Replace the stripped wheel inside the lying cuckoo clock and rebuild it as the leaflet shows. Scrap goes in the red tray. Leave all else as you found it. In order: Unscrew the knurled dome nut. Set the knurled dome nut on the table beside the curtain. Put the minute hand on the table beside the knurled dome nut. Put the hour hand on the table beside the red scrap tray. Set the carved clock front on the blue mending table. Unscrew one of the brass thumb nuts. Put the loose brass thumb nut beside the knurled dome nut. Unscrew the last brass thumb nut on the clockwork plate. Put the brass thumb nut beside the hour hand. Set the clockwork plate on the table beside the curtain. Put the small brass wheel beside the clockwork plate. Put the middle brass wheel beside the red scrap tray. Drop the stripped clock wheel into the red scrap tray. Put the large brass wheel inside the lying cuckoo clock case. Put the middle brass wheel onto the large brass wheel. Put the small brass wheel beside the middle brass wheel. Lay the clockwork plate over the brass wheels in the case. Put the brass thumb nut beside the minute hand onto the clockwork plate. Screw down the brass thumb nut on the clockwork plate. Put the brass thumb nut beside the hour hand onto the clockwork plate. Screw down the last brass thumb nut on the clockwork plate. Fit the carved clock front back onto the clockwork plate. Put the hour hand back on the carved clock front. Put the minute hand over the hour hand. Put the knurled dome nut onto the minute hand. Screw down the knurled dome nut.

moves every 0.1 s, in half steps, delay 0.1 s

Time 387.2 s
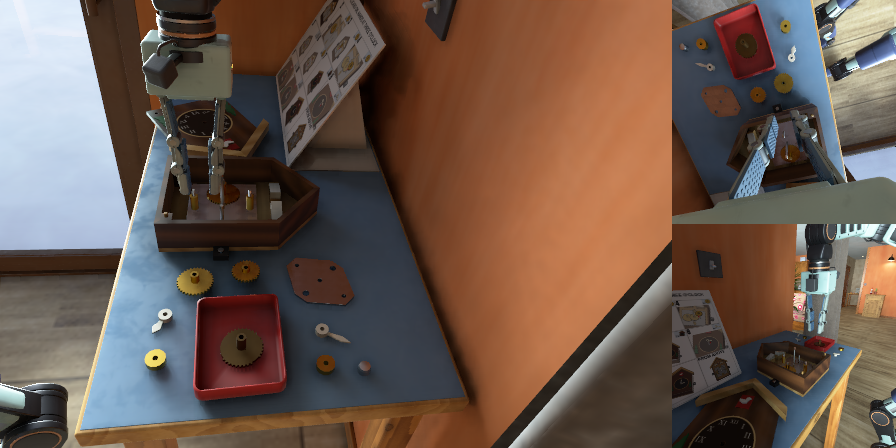C542 R465599374502600492401501486026e451507291

R499556442511500505500e493526424
R500574469505500503500e509536465
R501568488
R501548496
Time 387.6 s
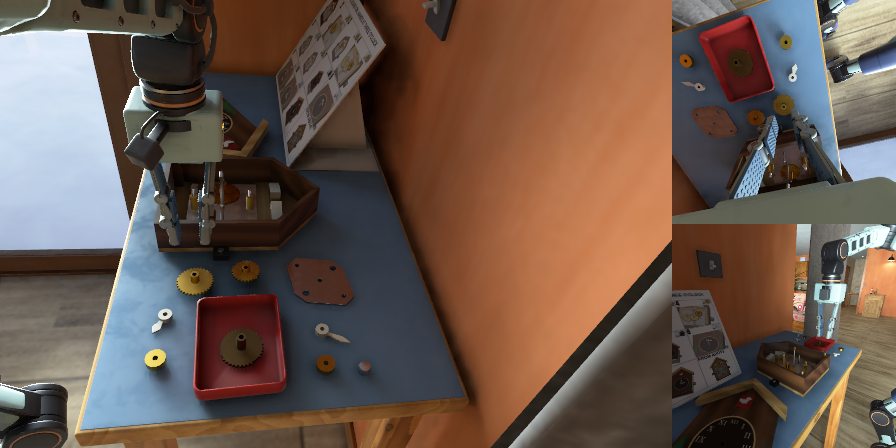C542 R464610363500600500401500486026e451511280

R500536500
R498530499
R500524500
R500518500
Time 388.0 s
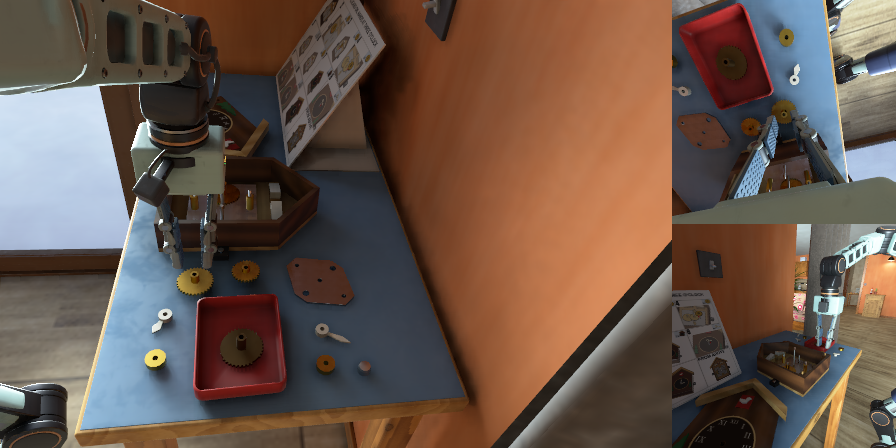C542 R464619363500600500401500486026e453516282

R500510500
hold
hold
hold
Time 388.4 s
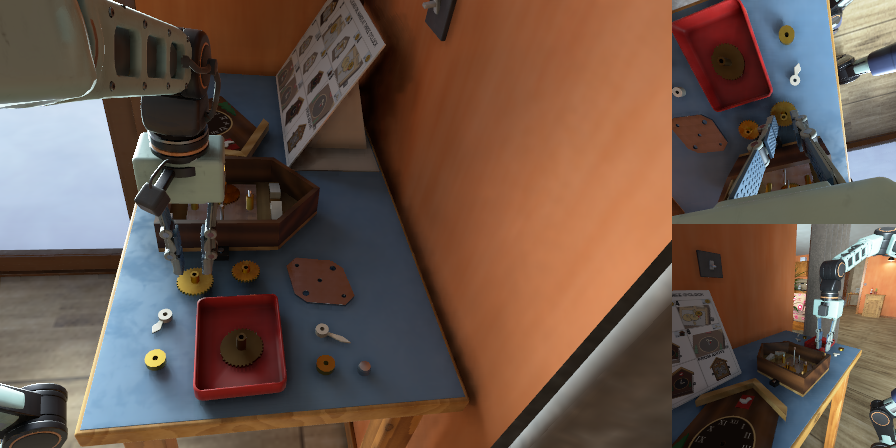C542 R464621363500600500401500486026e454516282

hold
R502512499e505514497
R502524499
R500526500
R500520500
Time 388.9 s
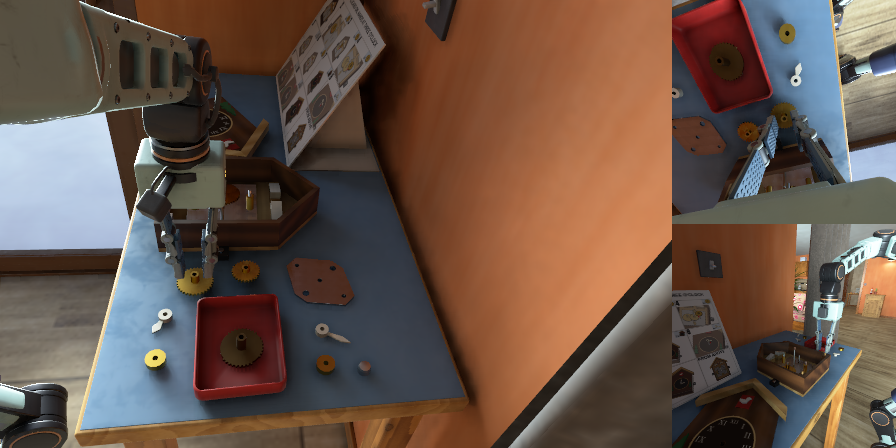C542 R465624362500600500401500486026e455519283

R500512500
hold
hold
R498500499500500500474
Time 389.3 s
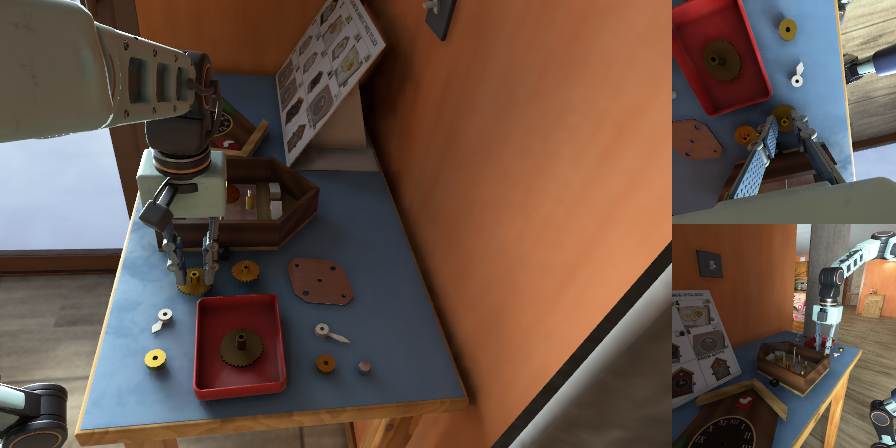C542 R465627362500600500401500486026e455520283

hold
R500500500
hold
hold
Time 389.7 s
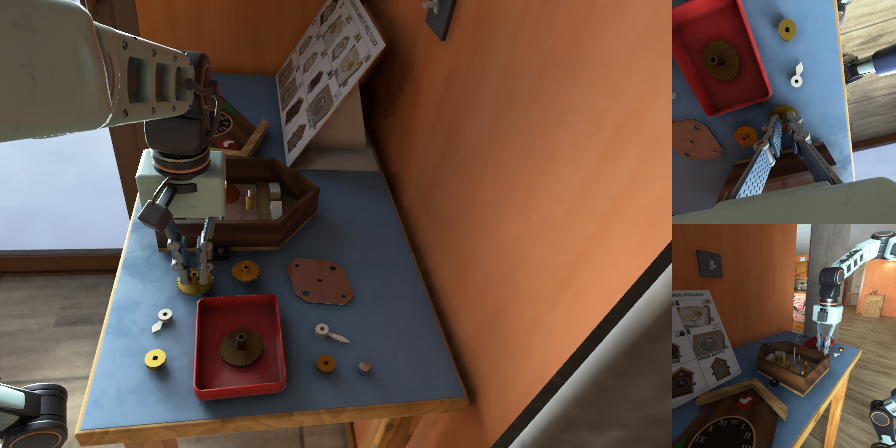C542 R464627362500600500401500486012e455520283

hold
hold
hold
R500488500
R500472500
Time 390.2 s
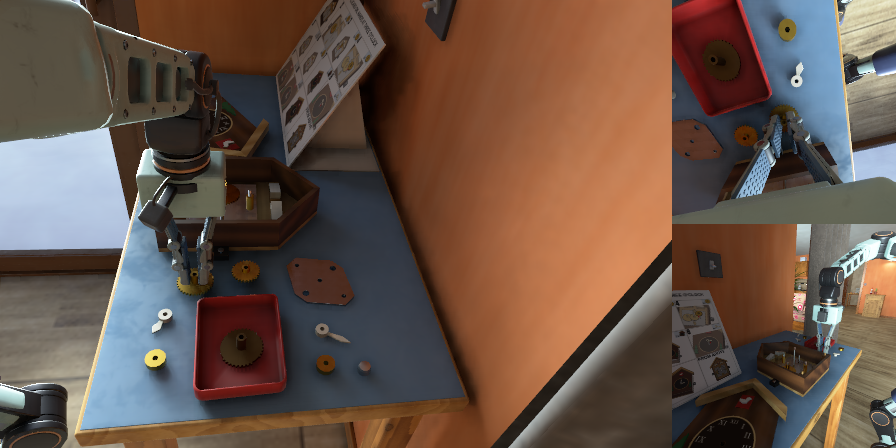C542 R464626362500600500401500486011e455519283

R500454500
R500440500e485474488
R500430500e481472485
R499424502e478466488
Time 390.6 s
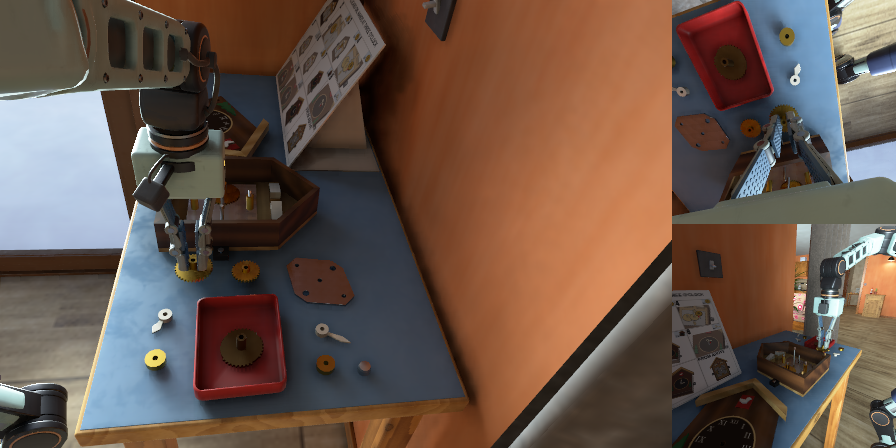C542 R464615362500600500401500486011e451513280

R500420508e480464497
R501420519e485468509
R503438542e500478533
R503460567e514490557
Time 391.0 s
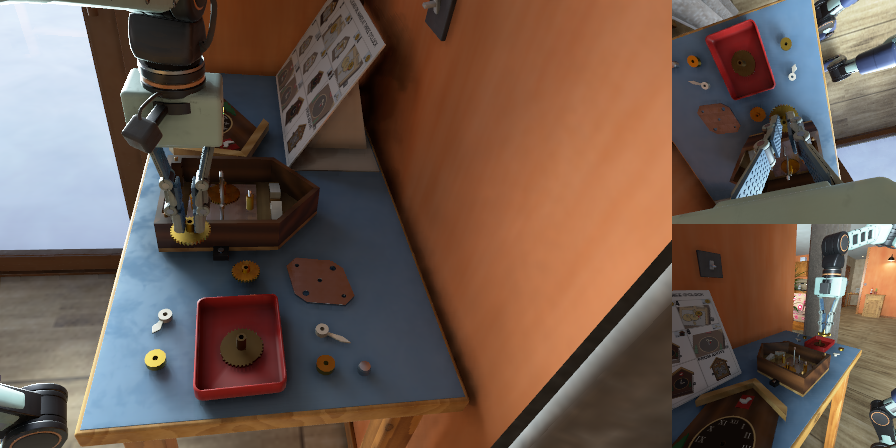C542 R465598365500600500401500486011e449506283

R507480584e522502574
R507494591e524510583
R506500595e521514584
R504500594502500499500e515516583
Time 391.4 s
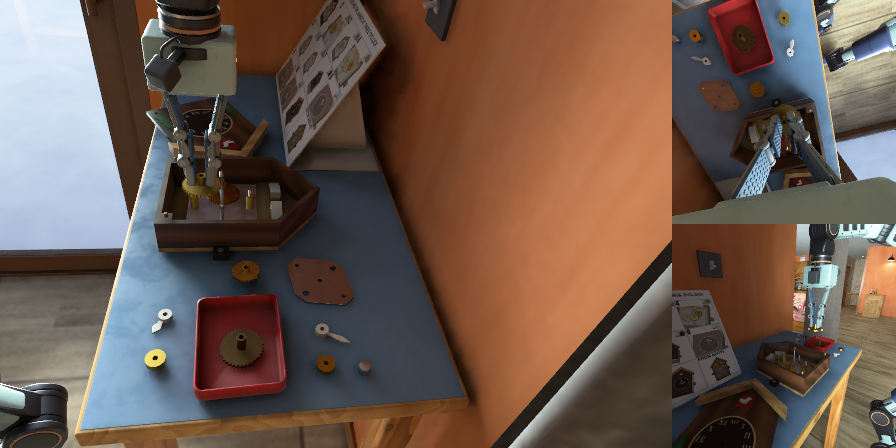C542 R466595384499600499401499486011e454508301

R504502586e511516577
R505506576e507516568
R505518553e506518547
R503530528e506518522
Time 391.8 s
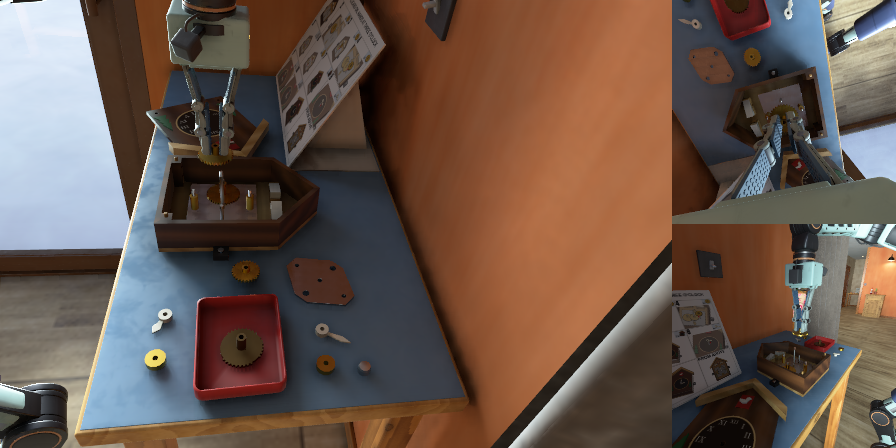C542 R467596402499600499401499486011e456512317

R502530507e507514506
R500524500e506512500
R498514499
hold
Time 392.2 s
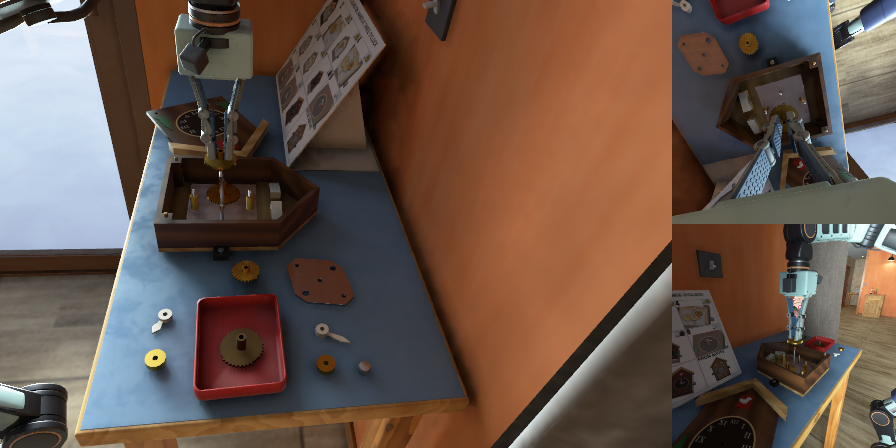C542 R467602404500600500401500486011e457515317

hold
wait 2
R502506501
R502514501
R500518500
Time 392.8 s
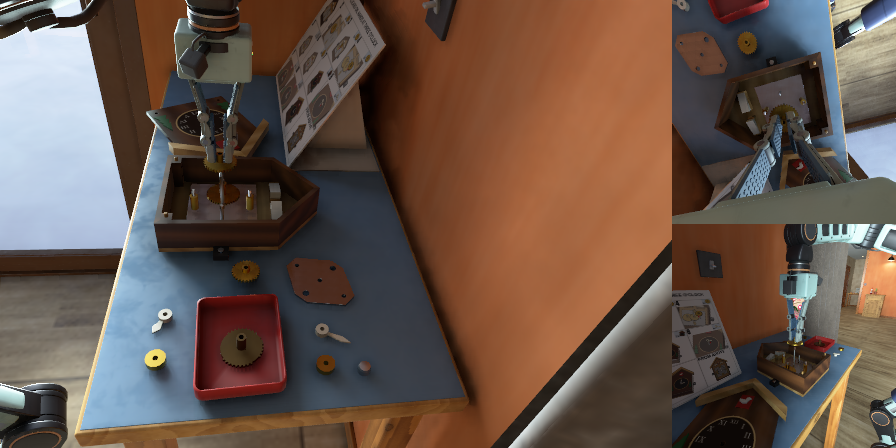C542 R467603404500600500401500486011e457516318

R500514500
R500508500
hold
hold
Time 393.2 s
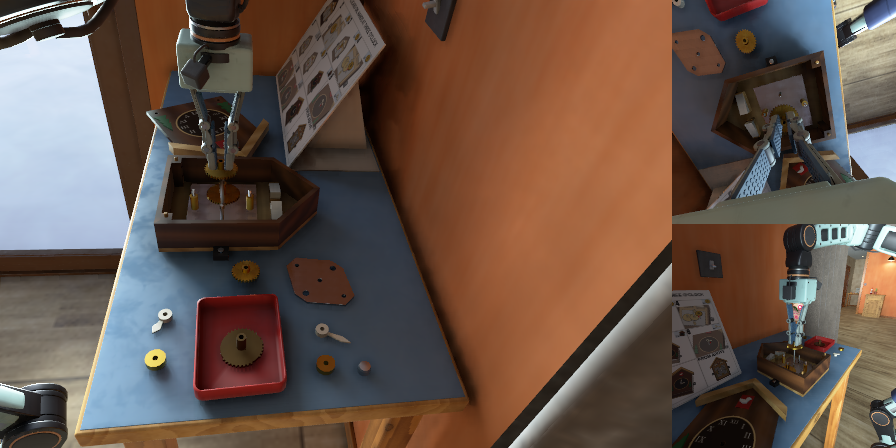C542 R467606404500600500401500486011e458516318

hold
R496502499501500496500
R492506498502500494500
R494506498500500492500
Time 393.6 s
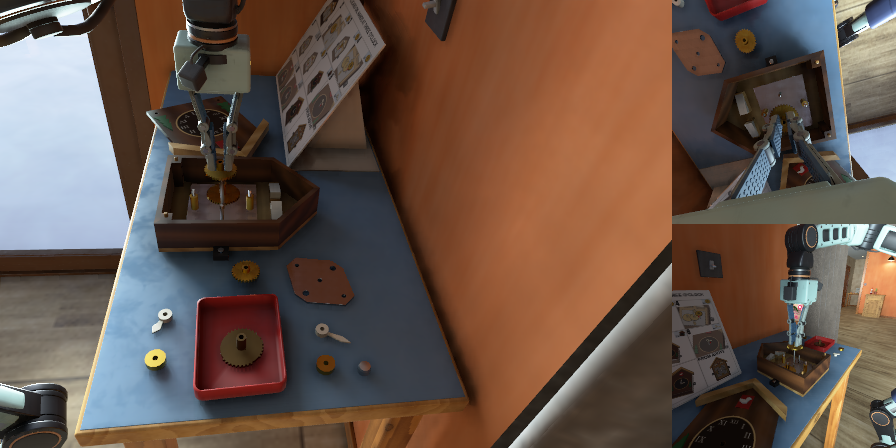C542 R467606403503600501401503486011e457515317

R494506500500500494500
R494504500500500494500
R496502499502500494500
R500504500500500506500
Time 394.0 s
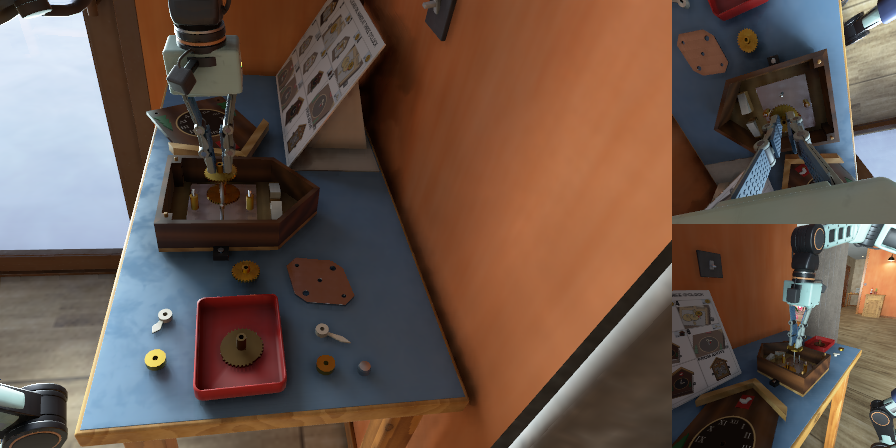C542 R466607403509600501401509486011e456513318

R506506502497500518500
R504506501498500516500
hold
hold
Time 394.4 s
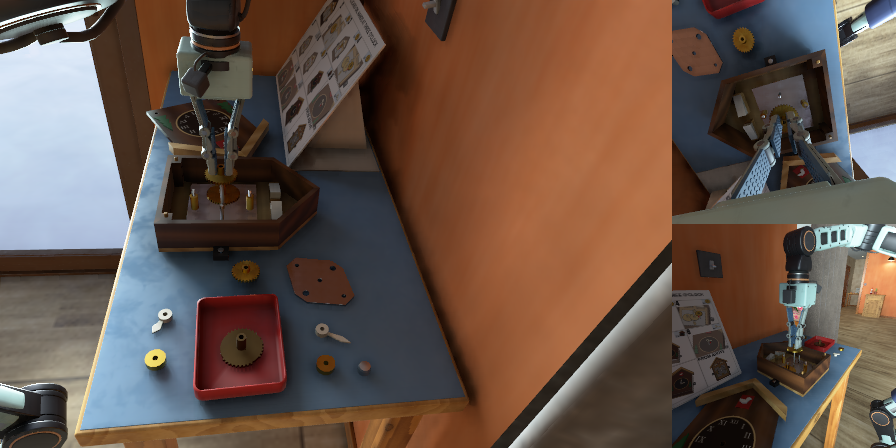C542 R467608403500600500401500486011e458517318

R500514500
R502532501e507520504
R502544501e511530507
R500550500
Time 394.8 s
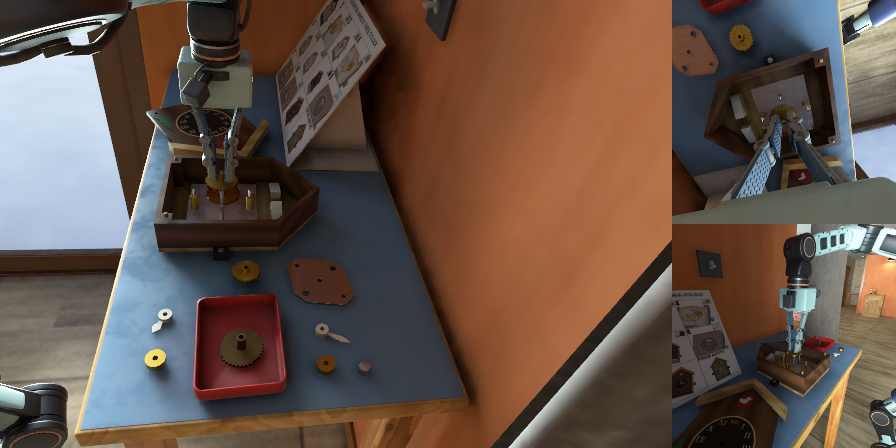C542 R467614404500600500401500486011e459521319

R500546500
R500536500
R500526500
R500518500
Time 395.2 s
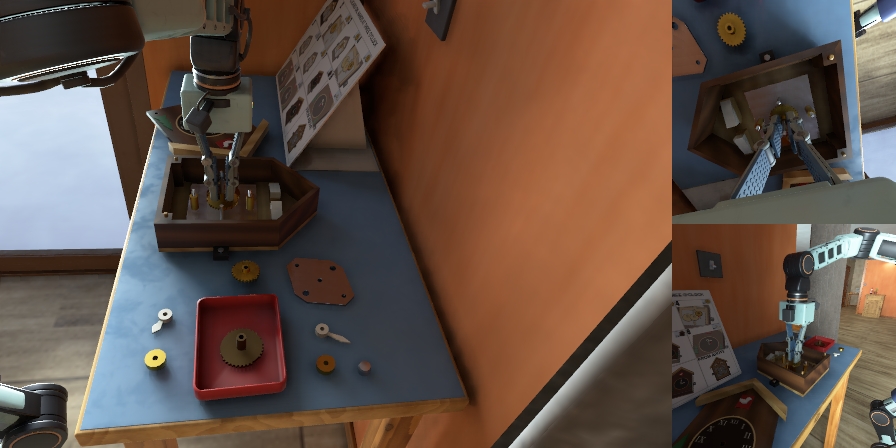C542 R467622404500600500401500486011e460524320

hold
R500502500
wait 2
R500502500500500500514
hold
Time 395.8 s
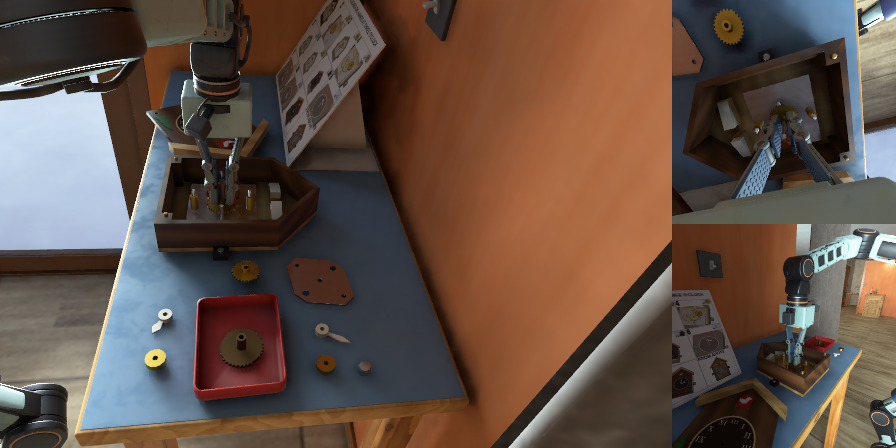C542 R467623404500600500401500486012e460524320

hold
hold
R500490500
R500474500
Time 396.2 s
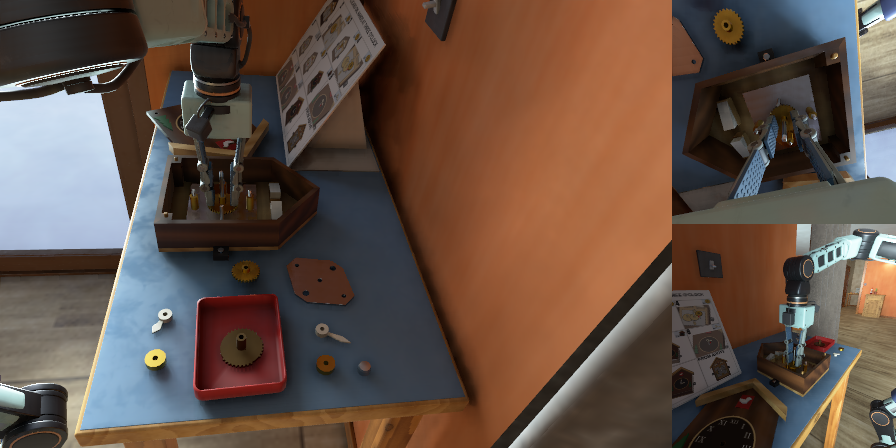C542 R467623404500600500401500486026e460524320

R500454500e495482495
R500438500e492474492
R500430500e489468493
R500428500e487466494
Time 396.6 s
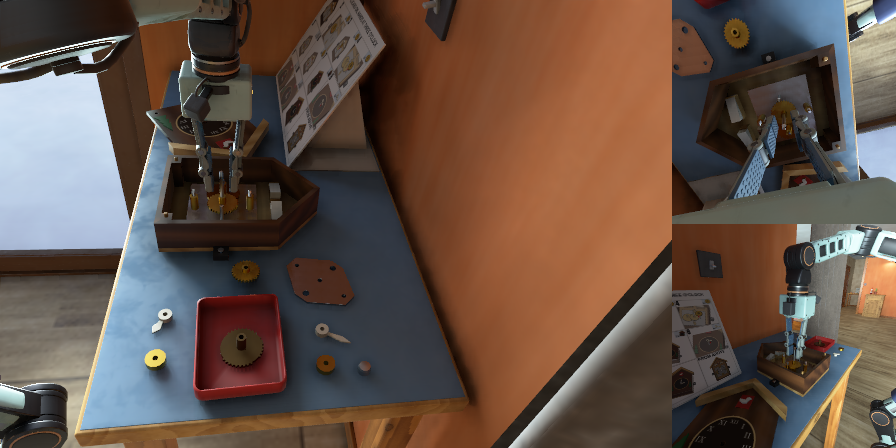C542 R467612404500600500401500486026e458518318

R504436491e489472487
R511452474e492478475
R522468450e495482455
R530484425e497488433
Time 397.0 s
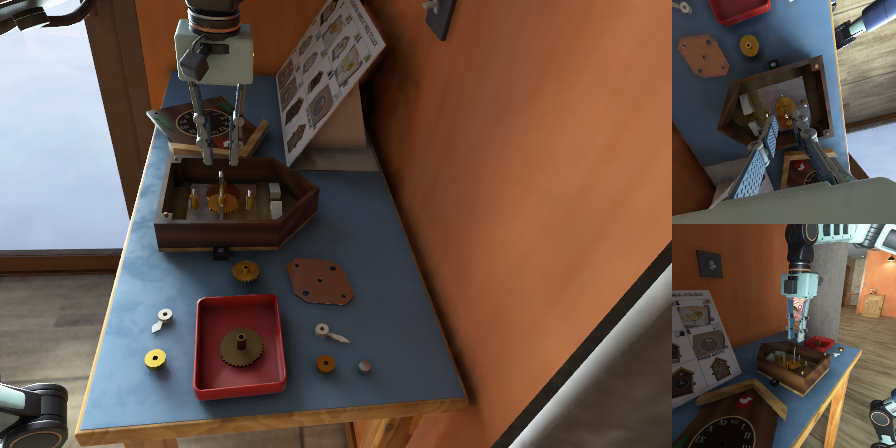C542 R469600400500600500401500486026e456513312

R536494410e494490422
R540498405e490492421
R539506409e491500425
R537520417e492508436
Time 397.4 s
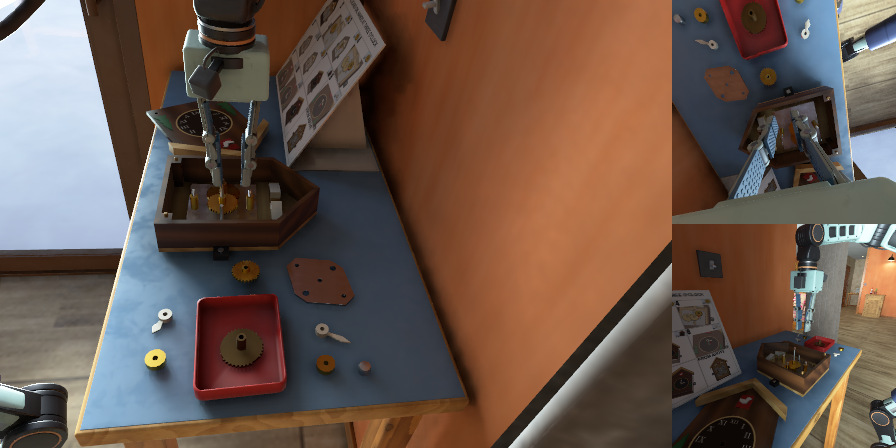C542 R477598380500600501401500486026e454511294

R528542435e498518454
R517568459e509530475
R507574481e514534493
R503560495e512528501
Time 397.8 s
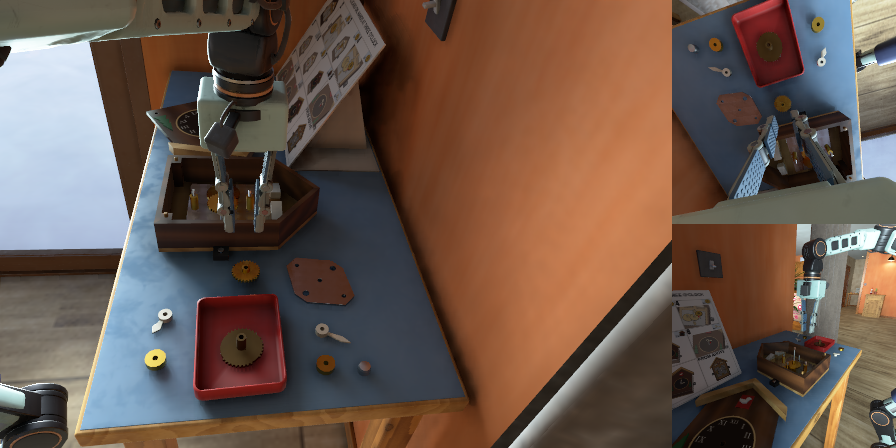C542 R482610368500600501401500486026e455517287

R500542500
R498532499
R500526500
R500522500
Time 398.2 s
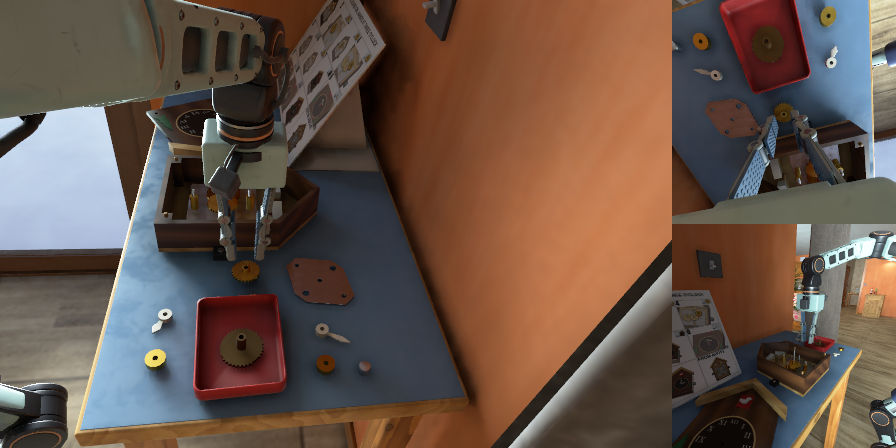C542 R482619368500600500401500486026e457521288

R500516500
hold
hold
hold
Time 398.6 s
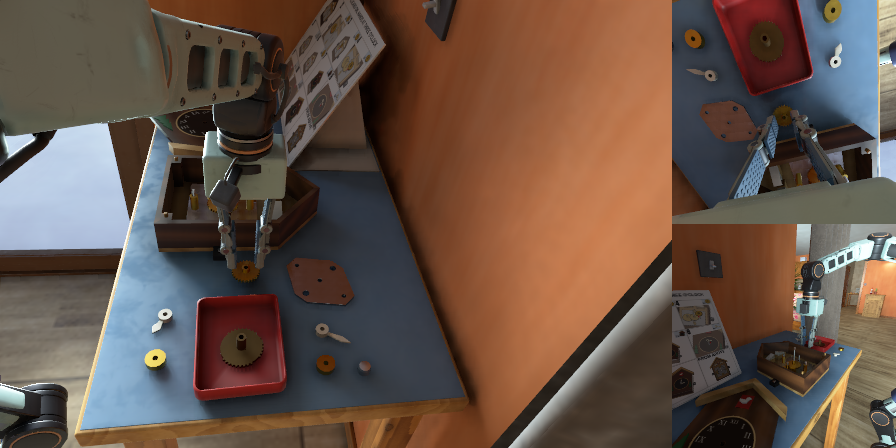C542 R482621368500600500401500486026e457521288

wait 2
R500510500
R501520502
R501522502
R500518500
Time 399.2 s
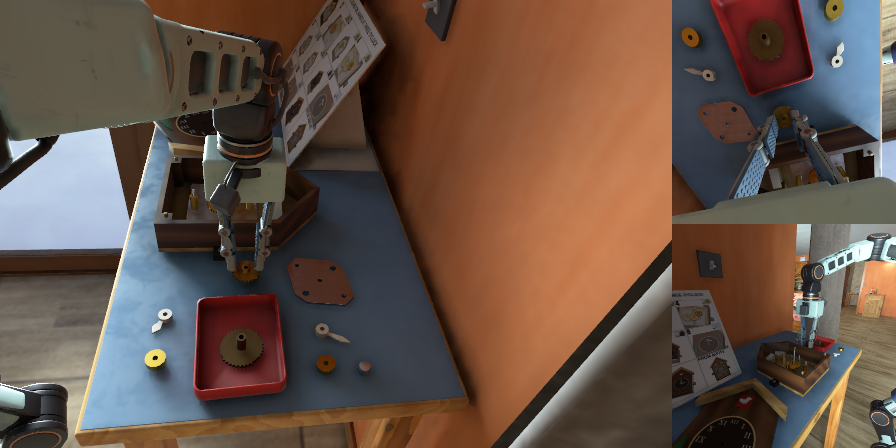C542 R482624368500600500401500486026e458523289

R500510500e504514499
Re502508499
hold
R500502500500500500490
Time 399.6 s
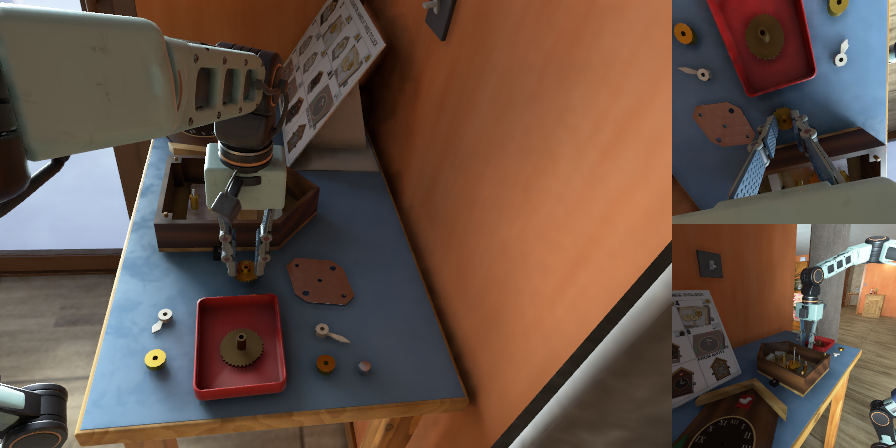C542 R482626368500600500401500486026e458524289

R500502500500500500490
R500500500500500500477
R500500500
hold
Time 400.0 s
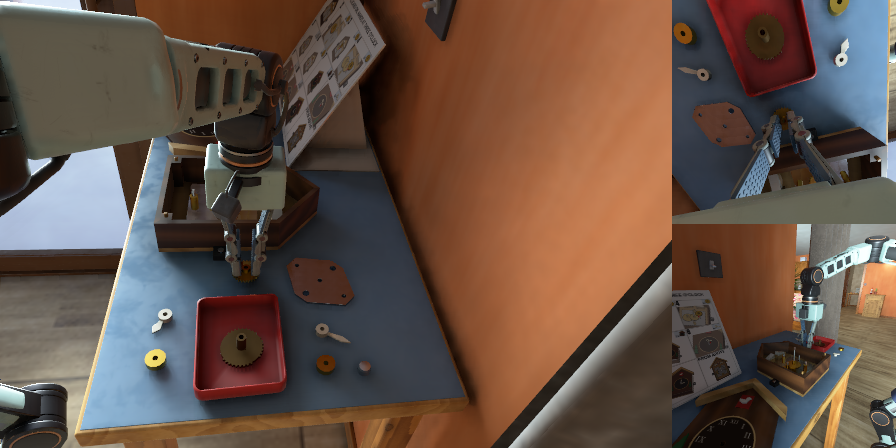C542 R482626368500600500401500486012e458524289

hold
hold
hold
R500488500
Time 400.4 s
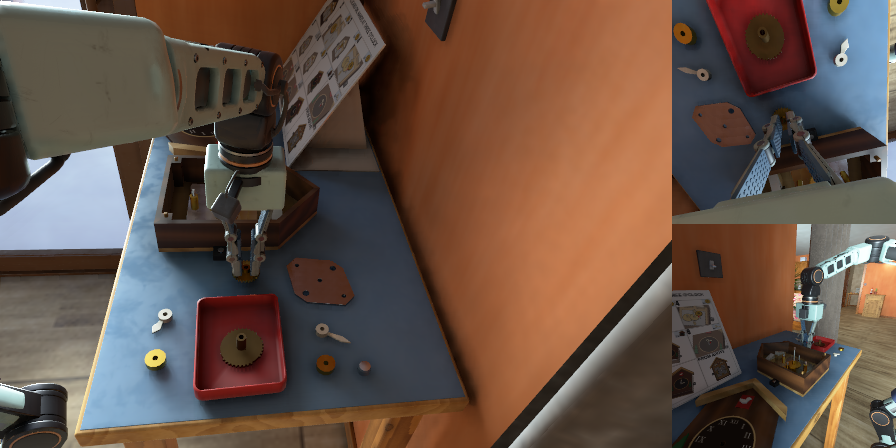C542 R482626368500600500401500486011e458524289

R500472500
R500454500
R500440500e489474495
R500430500e486470492
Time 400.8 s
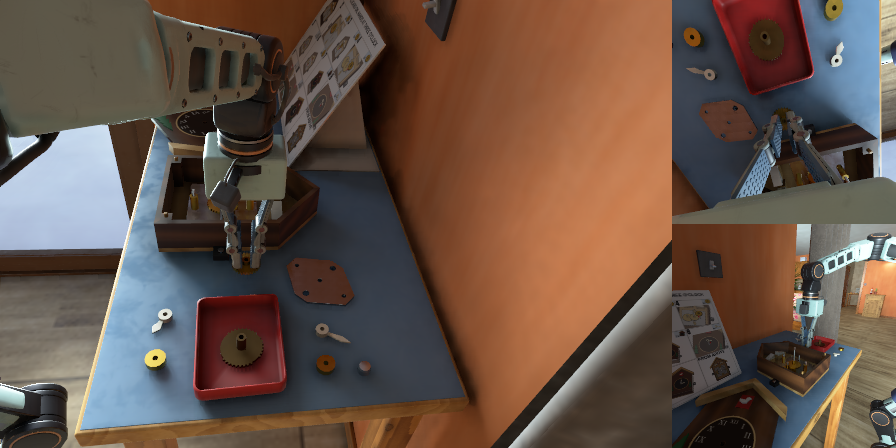C542 R482619368500600500401500486011e456519288

R498422499e485466496
R497420505e484464500
R492424514e487466511
R485438533e493472525
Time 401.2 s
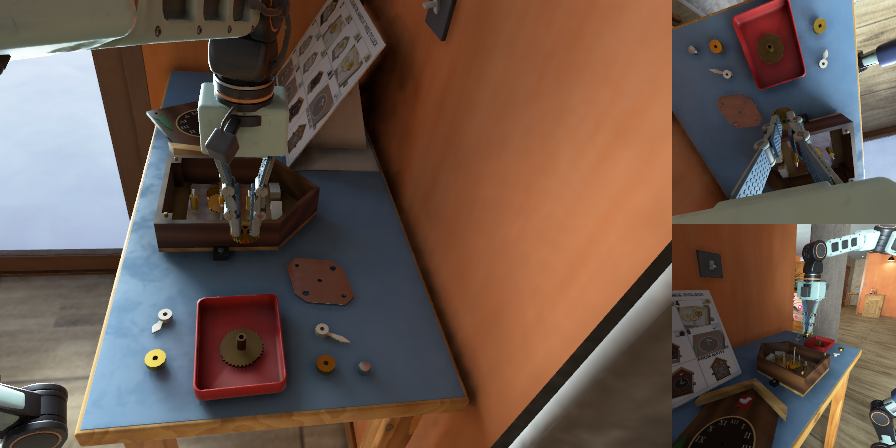C542 R482602369500600501401500486011e453512287

R474458551e499480541
R468480566e506490555
R464494575e508498562
R462502575e510504565
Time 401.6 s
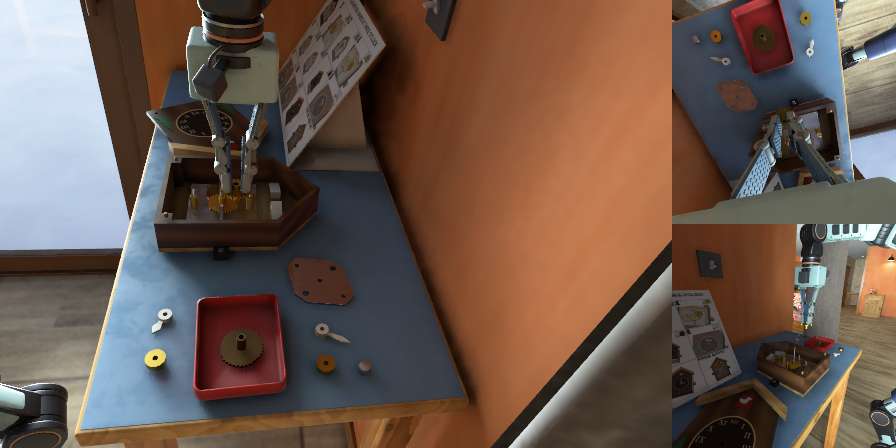C542 R476594381500600500401500486011e454509299

R465508571e509508560
R474520553
R483532535
R492544516
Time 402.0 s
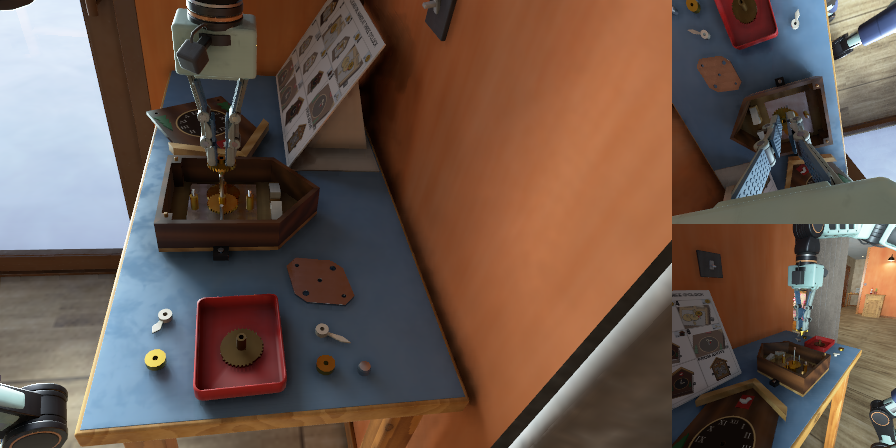C542 R469597394500600500401500486011e456511309

R497554503
R500550500
R500540500e510522503
R500530500e508518502
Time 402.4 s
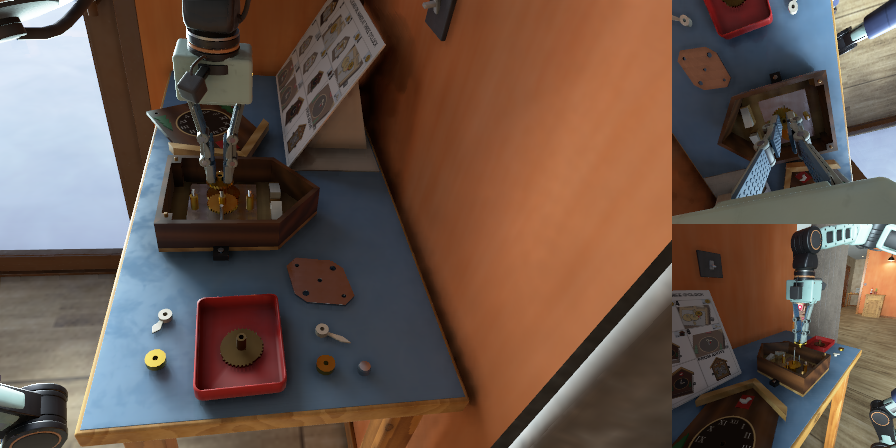C542 R468608396500600500401500486011e458516311

R500522500e506514502
R500512500
hold
hold
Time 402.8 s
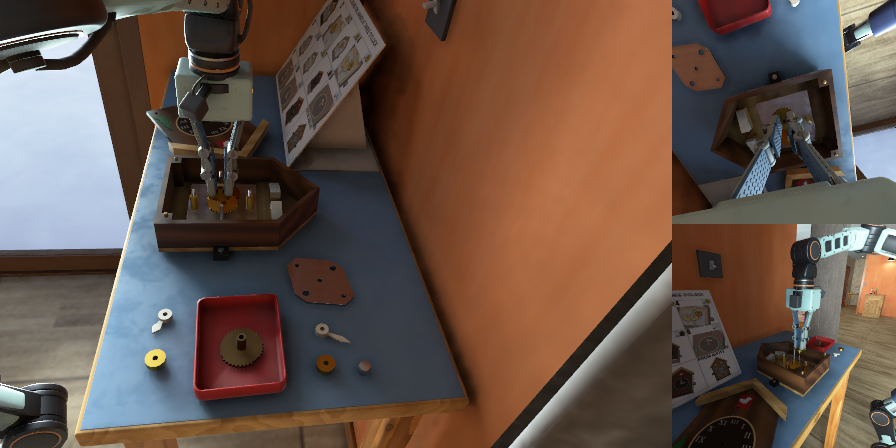C542 R468612396500600500401500486011e458518311

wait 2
R500506500
R500514500
R500518500
R500514500
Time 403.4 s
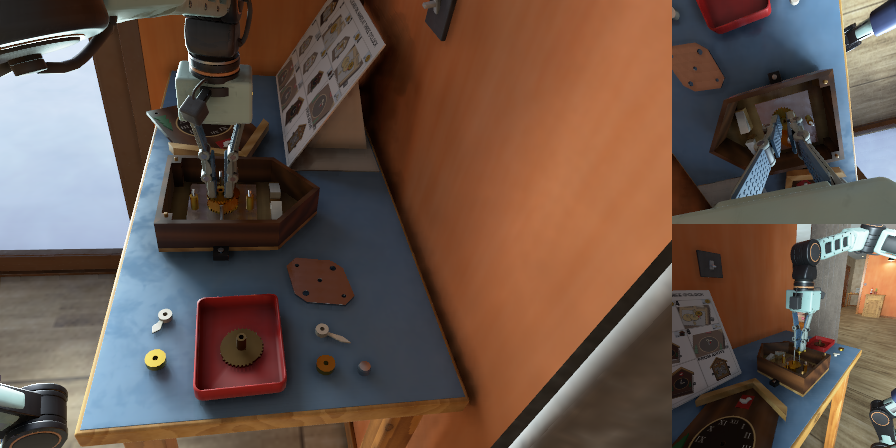C542 R468614396500600500401500486011e459519311

R500508500
hold
hold
hold
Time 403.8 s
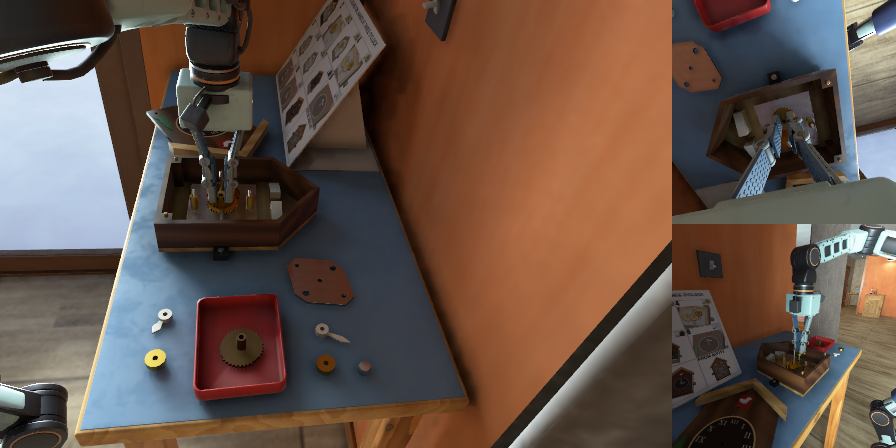C542 R468615396500600500401500486011e459519312

R500518500
R500534500
R500536500
R500526500
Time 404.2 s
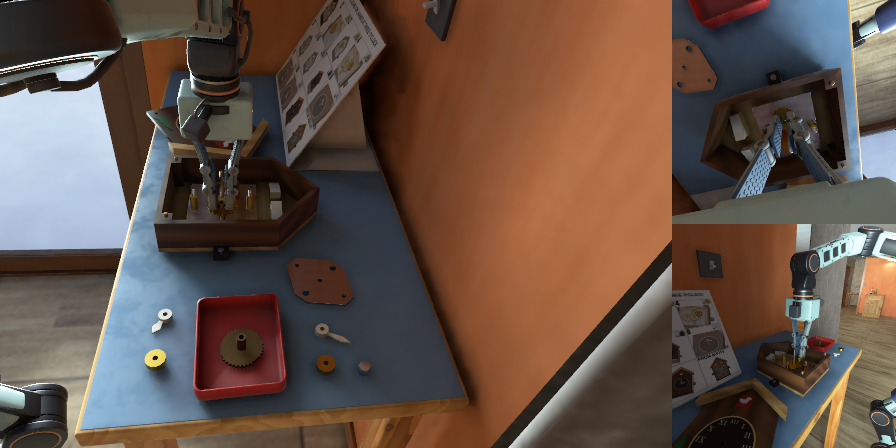C542 R468621396500600500401500486011e460521313

R500512500
hold
hold
R500502500500500500514
hold
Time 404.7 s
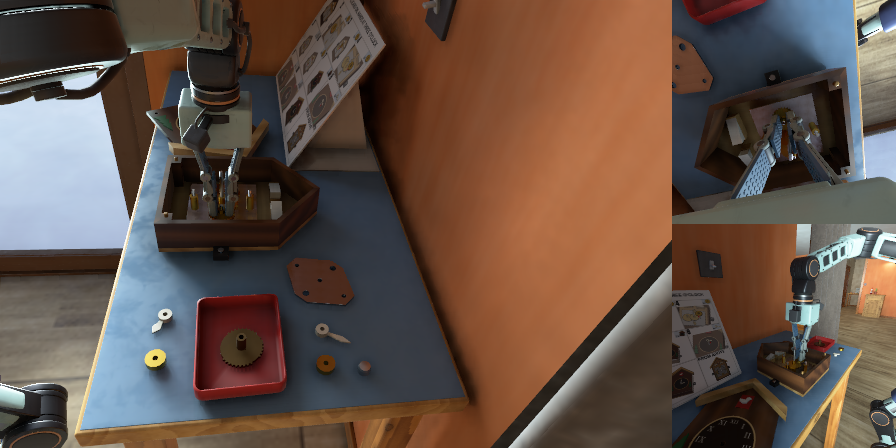C542 R468623396500600500401500486011e460522313

hold
hold
hold
hold
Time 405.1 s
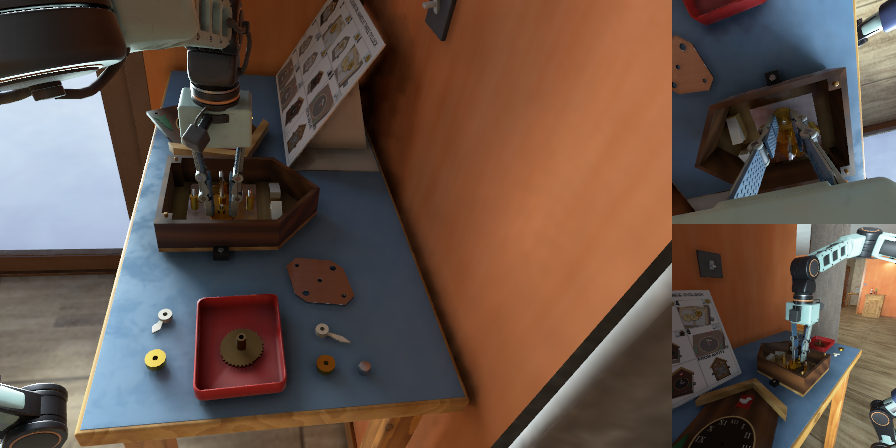C542 R468622396500600500401500486025e460522313

R500494500e501502498
R500478500e499496496
R500456500e493480494
R500440500e489470493
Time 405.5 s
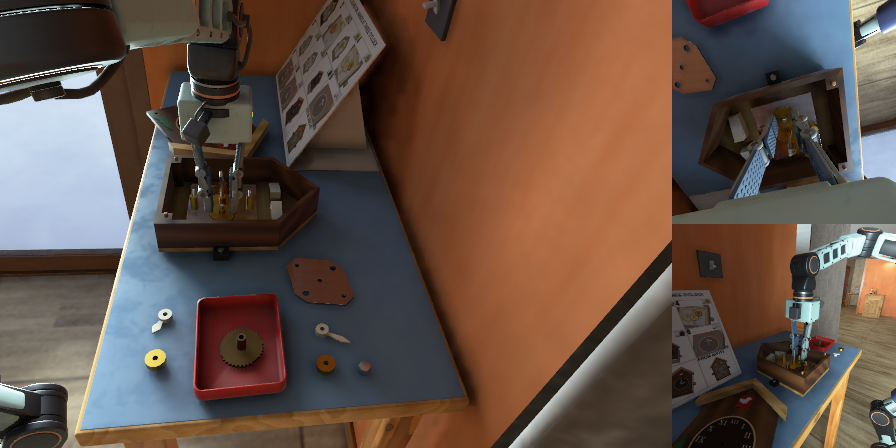C542 R468618396500600500401500486026e459520312

R500432500e487468493
R500430500e487468494
R508438494498494499508e490476491
R523452485498482499500
